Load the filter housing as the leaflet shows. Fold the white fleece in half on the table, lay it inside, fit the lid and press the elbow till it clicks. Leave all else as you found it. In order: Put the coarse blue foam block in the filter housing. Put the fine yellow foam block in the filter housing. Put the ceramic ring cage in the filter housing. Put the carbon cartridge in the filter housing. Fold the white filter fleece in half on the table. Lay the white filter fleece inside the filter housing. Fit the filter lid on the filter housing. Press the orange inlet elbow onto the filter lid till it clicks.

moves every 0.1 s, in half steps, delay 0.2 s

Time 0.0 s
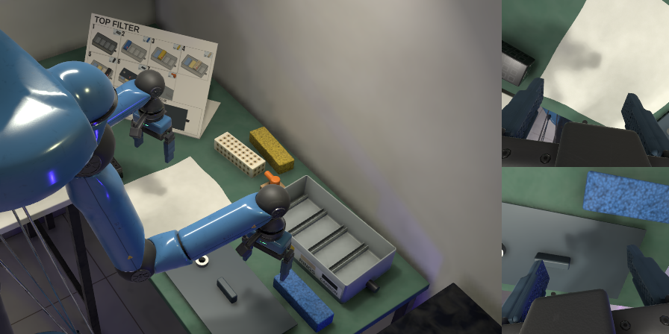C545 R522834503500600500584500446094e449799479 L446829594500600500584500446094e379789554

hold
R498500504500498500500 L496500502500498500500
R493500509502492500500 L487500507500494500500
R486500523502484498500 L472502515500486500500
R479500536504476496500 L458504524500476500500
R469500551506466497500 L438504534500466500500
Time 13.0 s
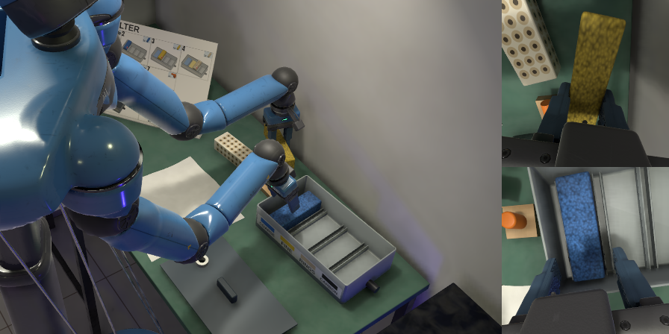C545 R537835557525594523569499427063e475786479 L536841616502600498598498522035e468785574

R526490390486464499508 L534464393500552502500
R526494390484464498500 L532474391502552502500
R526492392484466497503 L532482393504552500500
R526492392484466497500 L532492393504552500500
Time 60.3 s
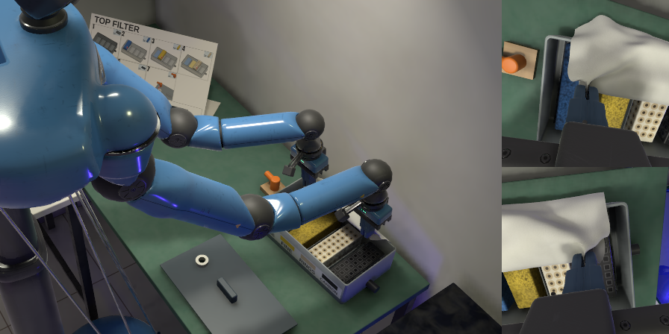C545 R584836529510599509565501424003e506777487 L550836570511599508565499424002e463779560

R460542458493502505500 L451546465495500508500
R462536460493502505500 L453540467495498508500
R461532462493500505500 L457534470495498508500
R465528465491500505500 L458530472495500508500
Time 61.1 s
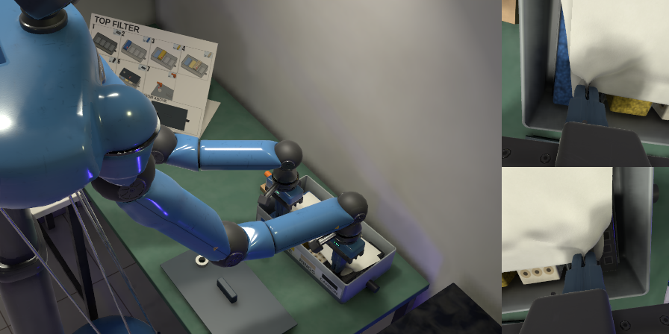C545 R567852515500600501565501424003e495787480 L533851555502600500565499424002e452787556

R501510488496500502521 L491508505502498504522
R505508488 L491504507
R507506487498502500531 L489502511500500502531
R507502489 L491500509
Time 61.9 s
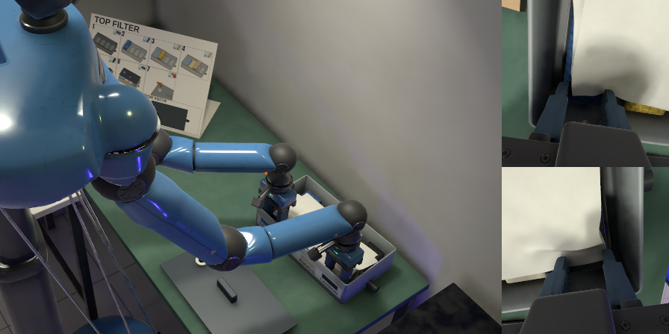C545 R568853511500600500565500424040e495787479 L529854557500600500565500424040e449789556

hold
hold
hold
hold
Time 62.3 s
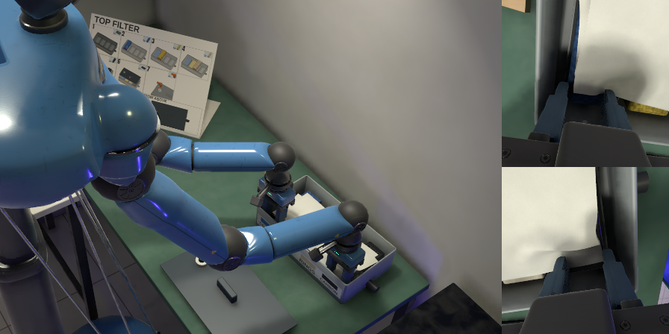C545 R569853511500600500565500424040e496787479 L529853557500600500565500424040e449789557

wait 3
R502486500 L502486500502500498500
R504472502502500498500 L504472502
R505450507505500494500 L506452505502500496500
R505434509505498494500 L509436511505502494500
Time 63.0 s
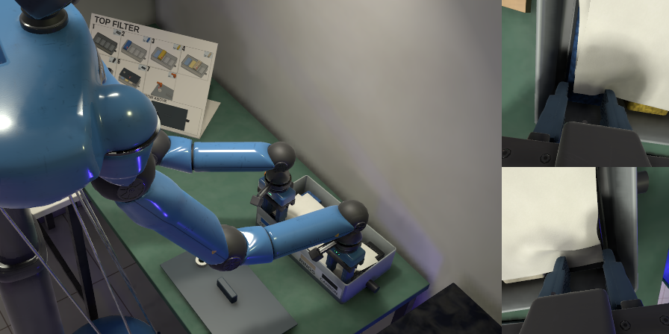C545 R569851511500600500565500424040e496787479 L530851557501600501565500424040e449789556

R493432507505490494500 L508432517505508494500
R476448504504480496503 L508442523504518496503
R446480497500466500500 L505472531502532498500
R421508490498452502505 L503498536500544500506
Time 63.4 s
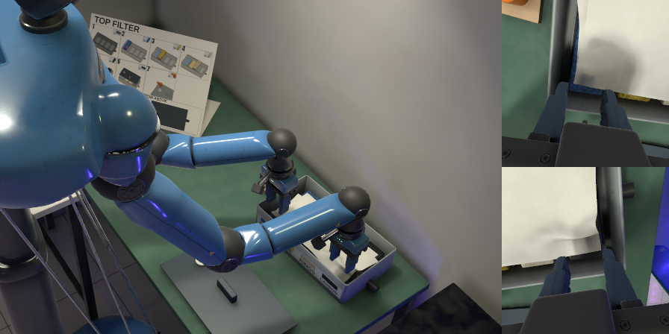C545 R568838513505600504569500427040e492789478 L531838560505600503561499421040e449789557

R407522487498446502500 L498510542498552502500
R403522487498444502500 L498510544498554502504
R403522487498444502500 L498508544500556502500
R403522485498444502504 L496504542500556502500
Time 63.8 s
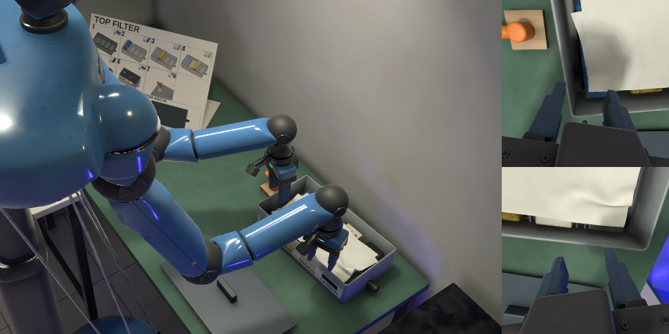C545 R551840511503600504590500456045e477796472 L532838569505600501531499405049e450788561

R403522485496444502500 L496502538500556502500
R405522485496444500500 L496502538502556502505
R405522487498444500500 L496504538502556502500
R405522487498444502504 L496508538502556502503
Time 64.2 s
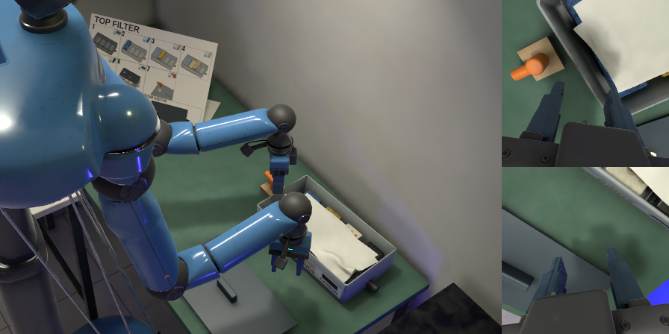C545 R530844507501600503600499498049e460800464 L531839578503600499489499401054e451787565

R411520488498446502500 L498516538502556502500
R419518488498452500500 L502520538502554502503
R433516490498460500500 L502524538502552500500
R447512491498468500500 L503526534502548500500
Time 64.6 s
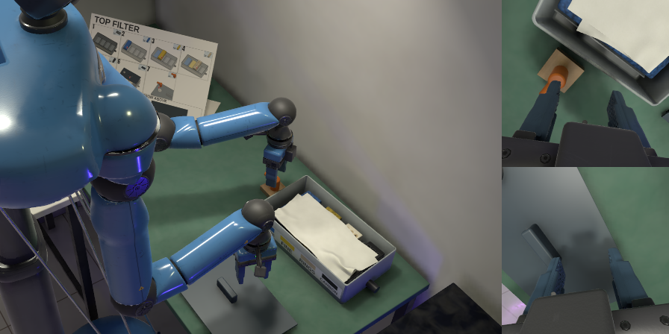C545 R510849505500600501592500538053e445801455 L531841586501600498449499414060e453785568

R466508495500480500500 L503524528502538500500
R480506496500488500500 L504518520502530500500
R490502499 L501512514502520500500
L501506508502512500500
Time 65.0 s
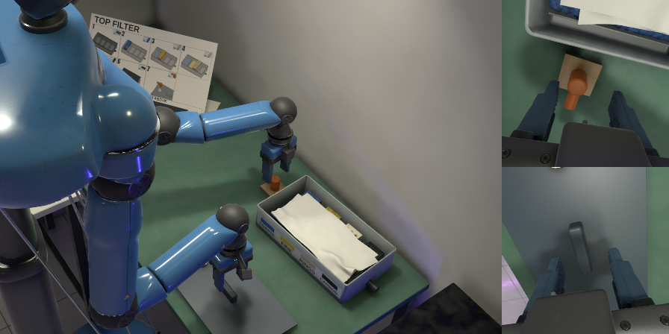C545 R500851503500600500582500557053e440800449 L531847593500600499424500435060e455784571

R500500500 L500502504500506500500
hold
hold
hold
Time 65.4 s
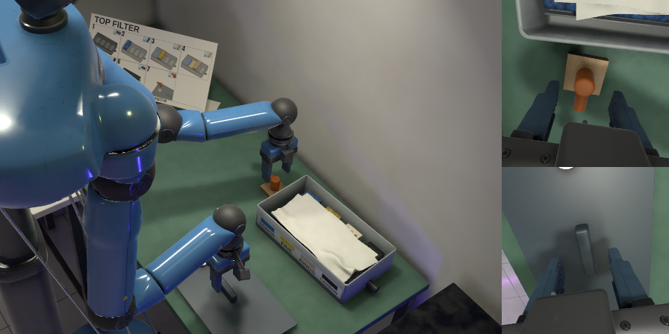C545 R499852503500600500581500558053e440800449 L531848595500600500419500442060e455783572

R500508500500500500496
R500520500500498500485
R500534500
R502540500500500502483
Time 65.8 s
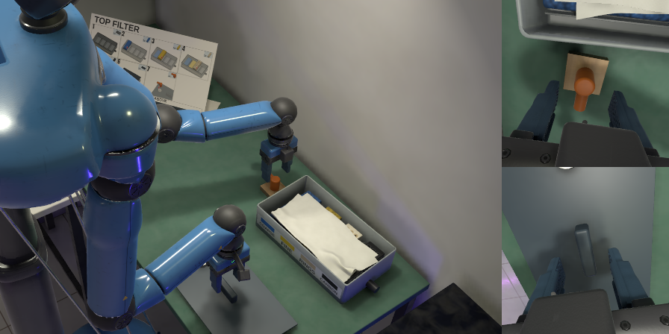C545 R499853503500600500581500558053e440800449 L531848595500600500419500442060e455783572

R502534500 L500500500
R500524500500500500472
R498512500
hold
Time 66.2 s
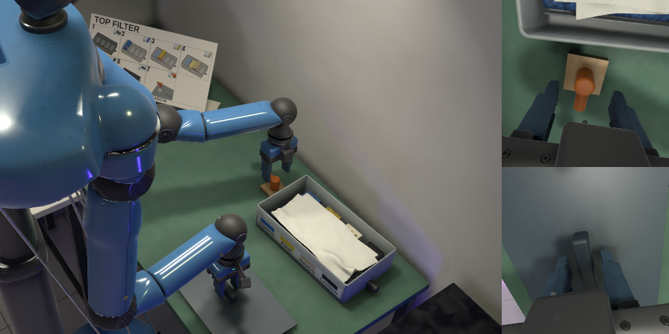C545 R499861503499600500581501559030e440800449 L531848595500600500419500442060e455783572

hold
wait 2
R500498500
R500488500
R502472502
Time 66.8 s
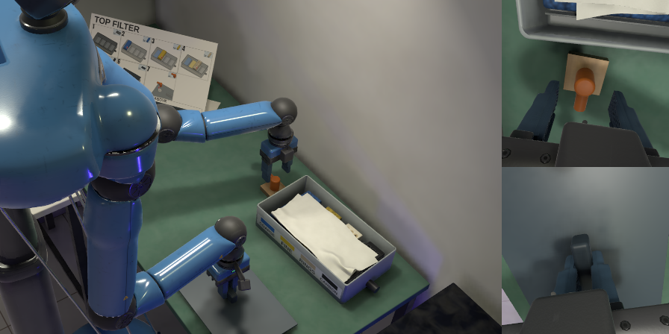C545 R499862503500600500581501559018e440800449 L531848595500600500419500442060e455783572

R515452511502500498500
R534434523502498496500
R555428537502498496500
R572430549504498496500
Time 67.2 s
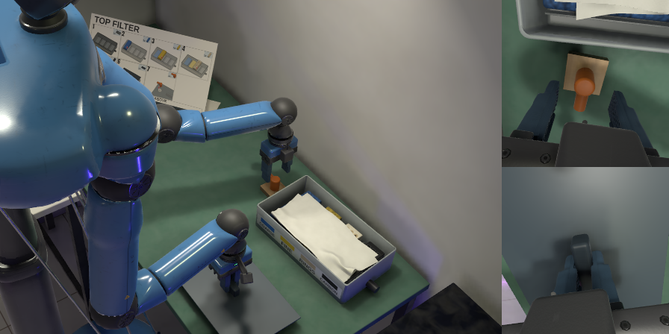C545 R503852505501600501581499559018e443800452 L531848595500600500419500442060e455783572

R581436554505498494500
R583442556502498496500
R587456558500496500500
R591470559
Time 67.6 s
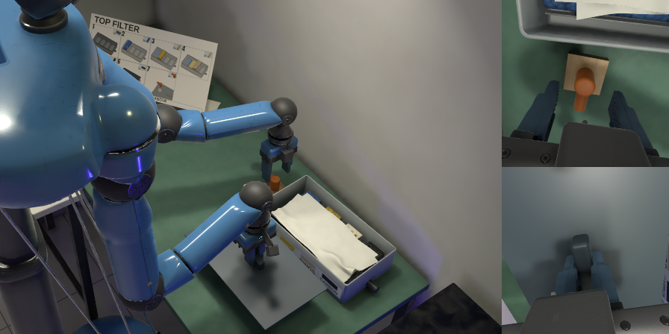C545 R519838517504600503580495560018e458800465 L532848595500600500419500442060e455783572

R593482559498496504500
R593492561495496506500
R594500563494496503500
R593502561494498501500
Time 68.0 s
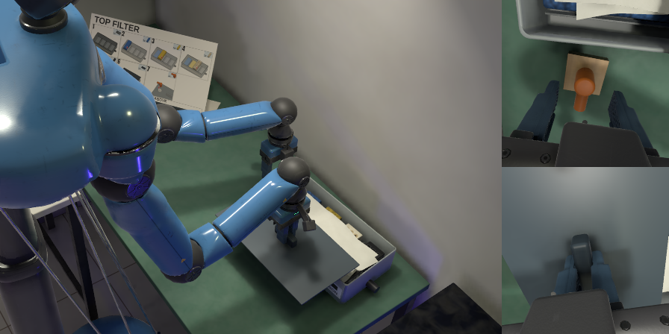C545 R540834530500600501578500563018e479794481 L531848595500600500419500442060e455783572

R583504556496498502500
R570504547496496500500
R549504533
R528502519
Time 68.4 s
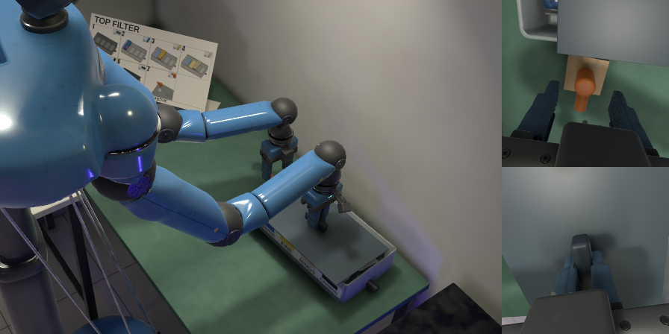C545 R558836542498600496576504565018e496780495 L532848595500600500419500442060e455783572

R513500507500500500500
hold
R498498500
hold
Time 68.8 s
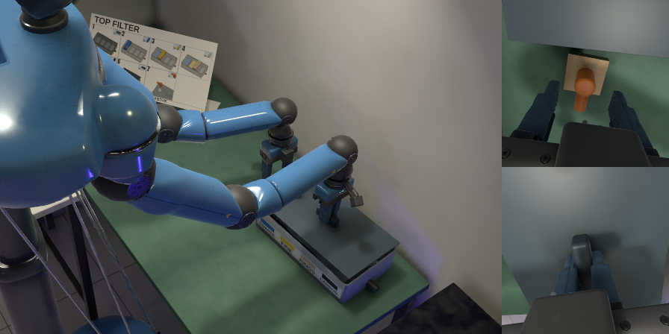C545 R563836545498600496576504565018e501775498 L531848595500600500419500442060e455783572

hold
hold
R500502500 L500504500
R500504498498500500500 L500510500500500500497
R500506498 L500512498
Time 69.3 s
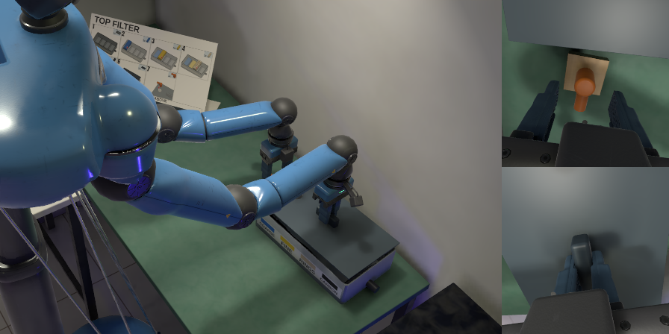C545 R562836545498600496576504565018e501776498 L532849595500600500419500442060e455783572

R500506500 L498512498
R498508500 L498518500
R498510502 L500524500
R499508508 L500526500500500500490
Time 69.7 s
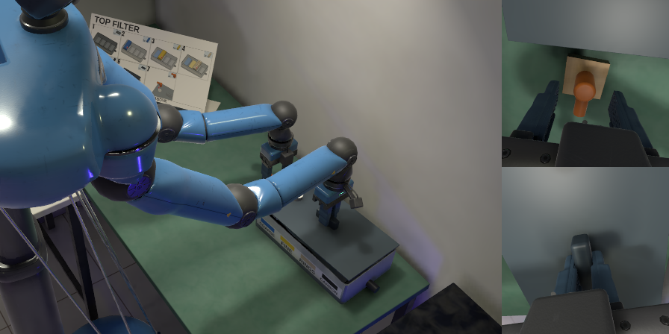C545 R563838545498600495576505565018e501775498 L532852595500600500419500442057e456783572

R501502514 L500526500500500498489
R499504510504500498500 L500520500
R500510502508500497500 L500512500
R500514500508500497500 L500510500
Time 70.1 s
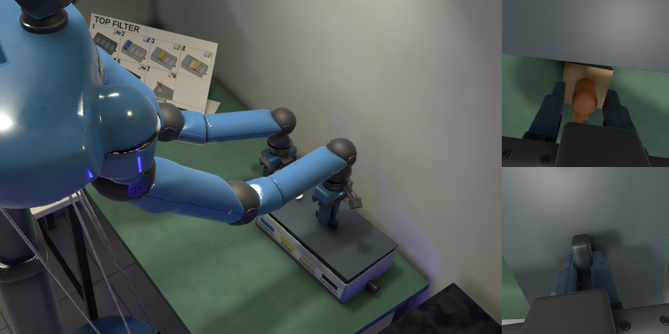C545 R563840546498600496576504565018e501774499 L532858595500600500419500442046e456782572

R500512496 L500510500
hold
R500506498
hold
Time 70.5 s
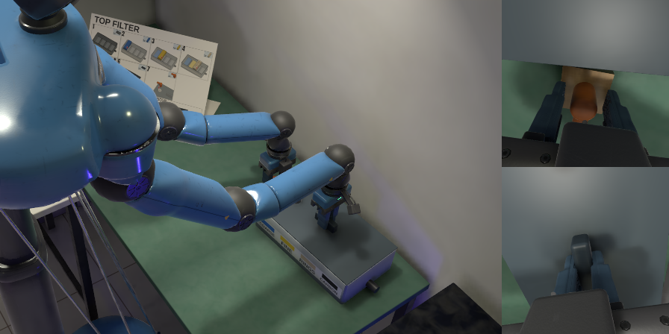C545 R562842546500600500576500565018e500776497 L532859595501600500419500442046e457782572

hold
hold
hold
L502502500
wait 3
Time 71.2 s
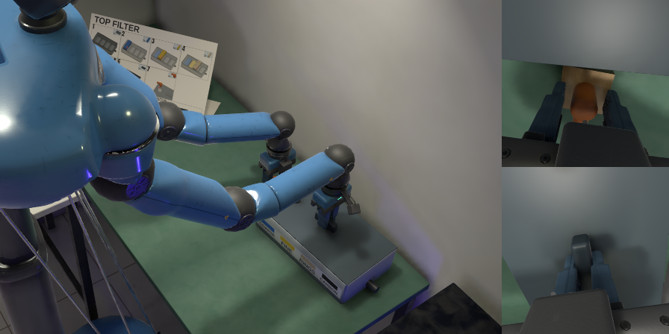C545 R562842546500600500576500565018e500776497 L532860595501600500419501442046e457781572

R502500500500500500500
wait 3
R500498500
hold
hold
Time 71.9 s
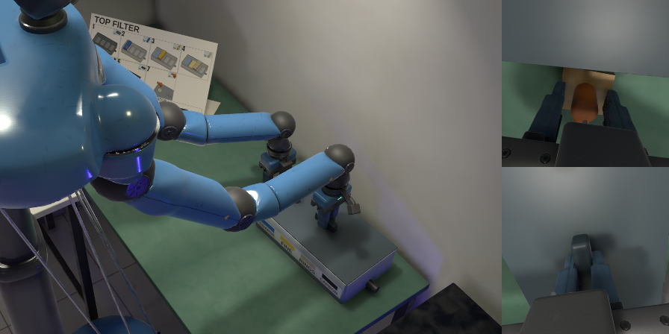C545 R562842546500600500576500565018e500777497 L532860595501600500419500442046e457782572

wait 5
R500498500500500500522 L500500500500500500470
hold
hold
hold
hold
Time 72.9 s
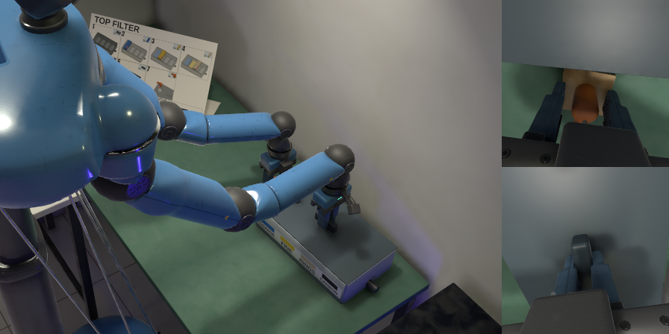C545 R562842546500600500576500565018e500777497 L532860595501600500419500442040e457781572

hold
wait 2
L500498500
R498494498 L500488500
R498484498 L500474498
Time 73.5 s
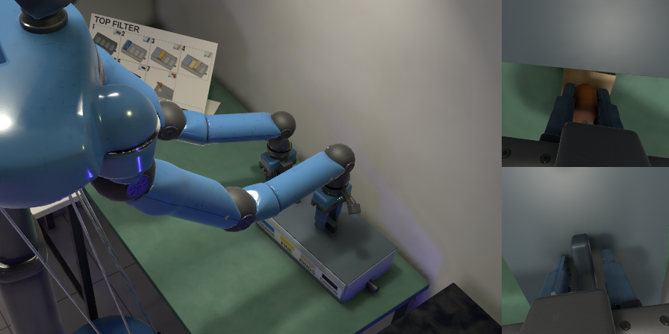C545 R563842546500600500576500565040e500777497 L532860595501600500419500442026e457781572

R496462496 L503452494
R489442491500500498500 L505430486502498502500
R462450474502500496500 L509416473502496502500
R432472457505500492500 L514412459502494502500
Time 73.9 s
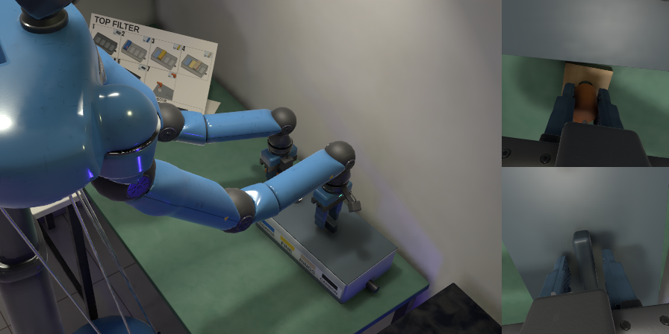C545 R562836545500600500576500565040e498778496 L533852594501600500419501442026e456783571

R417486446507500491500 L522422440500494500500
R411492441509500491500 L531436423500494500500
R409496441509500493500 L536462419500494500500
R409498443509500493500 L537488425498494500500
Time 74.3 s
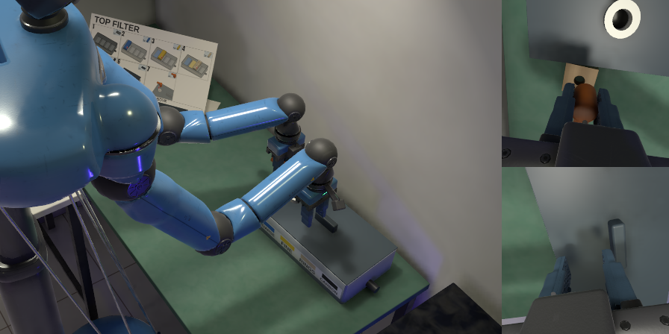C545 R548830536506600504576492565040e481792483 L536835583500600501421501438026e459781566

R411498443507498491500 L529502445
R413496446507498491500 L519504466
R418496450507500493500 L509502485
R428496455507500495500
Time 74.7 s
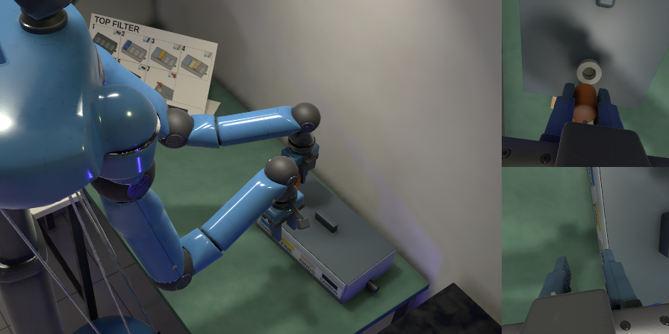C545 R529829523514598511575483564040e461800467 L544832569500600501423500436026e465777561

R449496469504500496500
R470498481502500496500 L500500500500498500500
R487500491
hold
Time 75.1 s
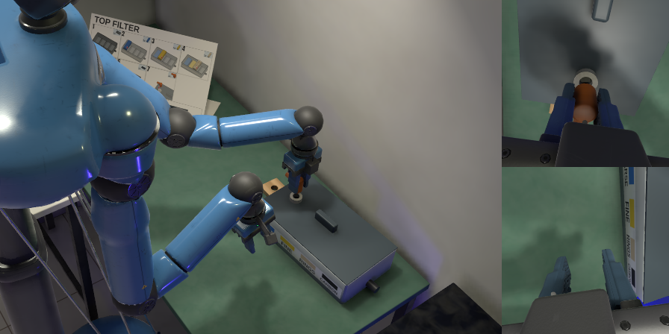C545 R515828515518597515574476563040e448801457 L544832568500600500423500436026e465777561

hold
hold
L498498500
hold
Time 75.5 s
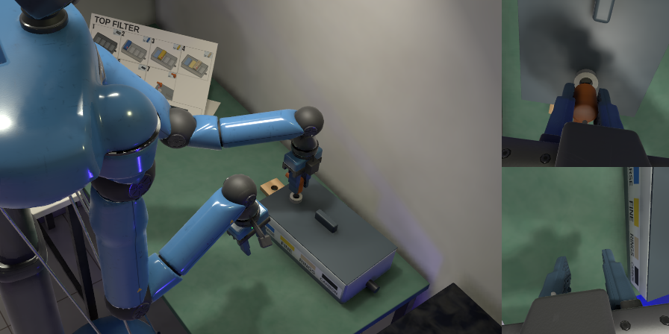C545 R514828514519597515574476563040e448801456 L544832568500600500424500435026e465777561

L498502500
L498508500
L498514500
L498518502500502500500
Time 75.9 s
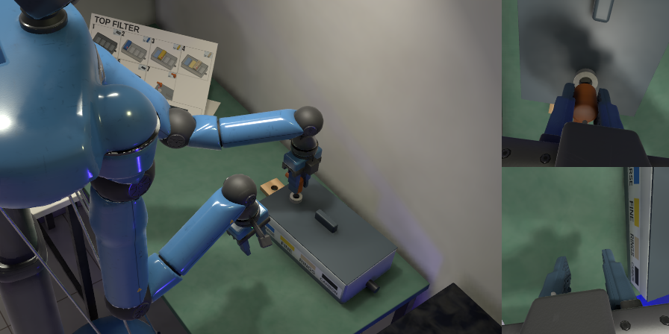C545 R514828514519597515574476563040e448801456 L544832568500600500424500435026e465777561

L498518502
L498516500
L498512500
hold
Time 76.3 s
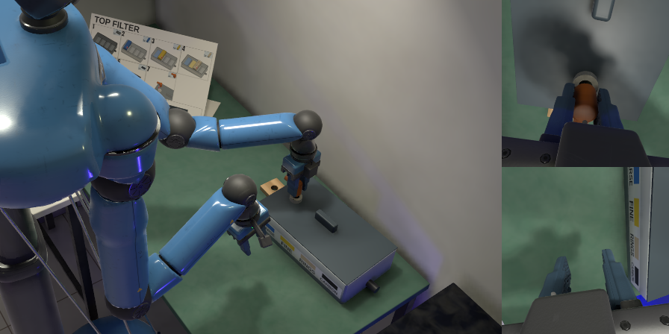C545 R514828514519597515574476563040e448801456 L544836568500600500423500436026e464777561

L498502502
hold
hold
L498504502502500500500
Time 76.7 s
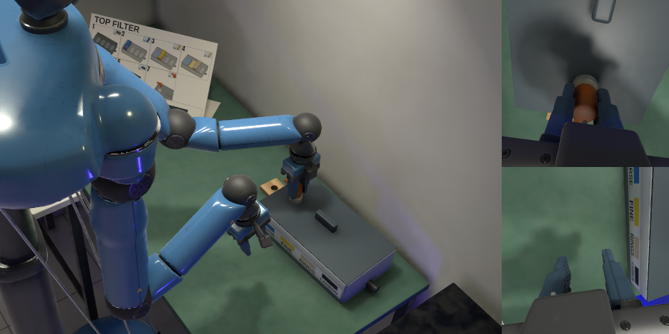C545 R514828514518597515574476563040e448801456 L544837568500600500423500436026e464778561

L498510502
L498514502
L498518502
L496526502
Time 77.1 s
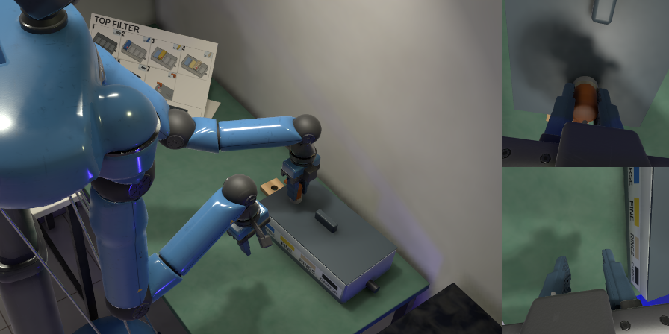C545 R514828514519597516574476563040e448801456 L544838568500600501423501436026e464777561

L496534502
L496538504
L496542504
hold
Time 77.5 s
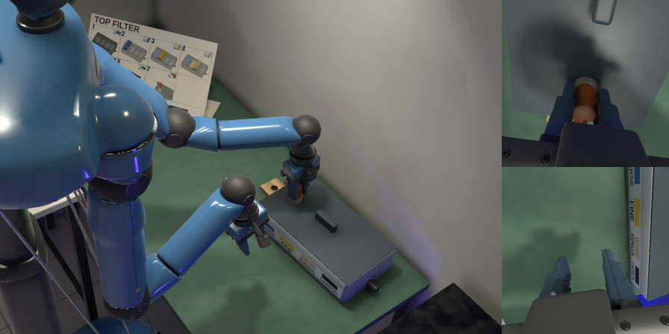C545 R513828514519597516573475563040e447801456 L544839567501600501423501436026e465777561

L496542504
hold
hold
L496528504
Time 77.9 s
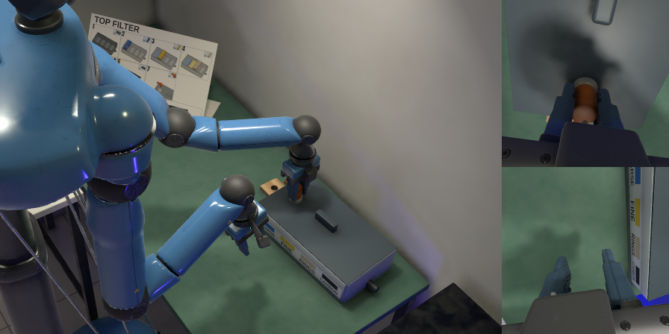C545 R513828514519597516573476563040e447801456 L544839567501600501423501436027e465777561

L496518504
L496506504
L496498502502500502520
L496496502
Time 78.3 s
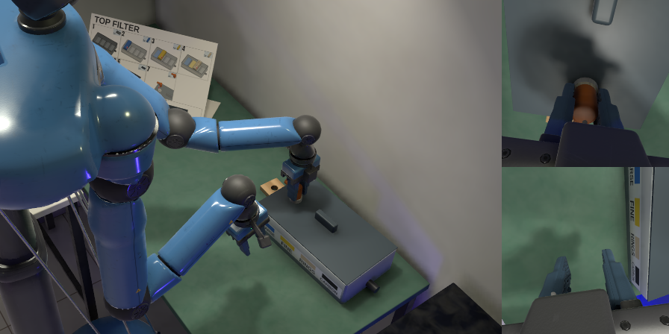C545 R514828514519597515574476563040e448801456 L544839567501600500423501436027e464778561

hold
L498496502
L500496500500500500500
hold
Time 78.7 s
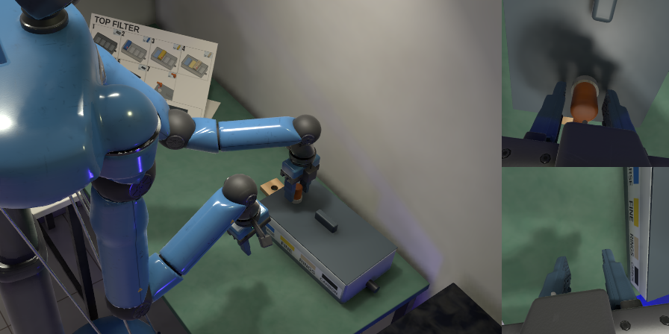C545 R514828514519597515574476563040e448801456 L544838568500600501423500436047e464778561

hold
L500492500
L500480500
L498460500
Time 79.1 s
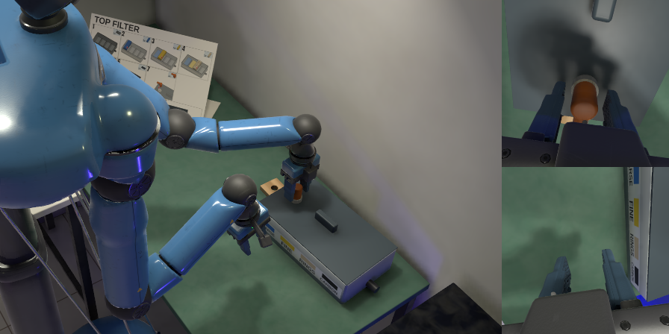C545 R514828514518597515574476563040e448801456 L544838568500600501423500436047e464778561

L498444500
L500428500
L500418500
L500424500
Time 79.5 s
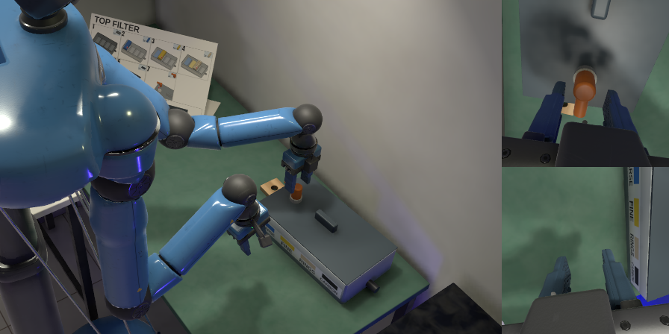C545 R514828514519597515574476563040e448801456 L544826568500600501423501436047e465777561

L500436500
L500454500
L498474500
L500488500
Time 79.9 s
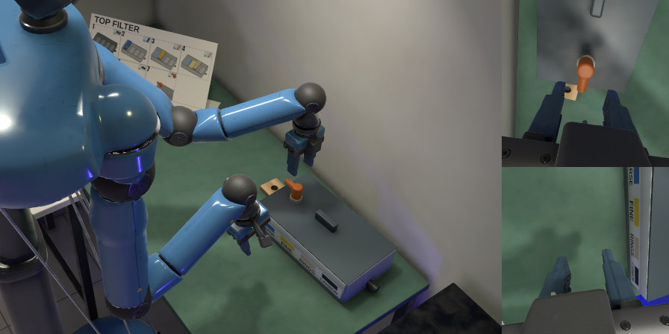C545 R514828514519597515574476563040e448801456 L544812568500600501423501436047e467775561

L500496500
hold
hold
hold
hold
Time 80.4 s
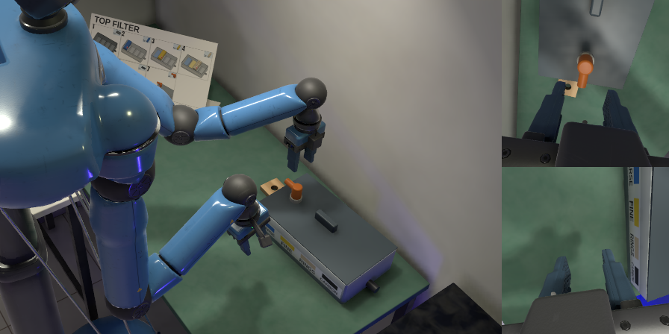C545 R514828514519597515574476563040e448801456 L544810568500600501423500436047e467775561

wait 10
L498498500
hold
hold
hold
hold
L500500500
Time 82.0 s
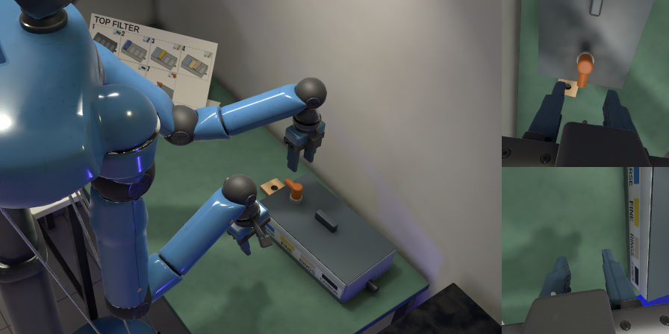C545 R514828514519597515574476563040e448801456 L543810568500600501423500436047e467775561

done
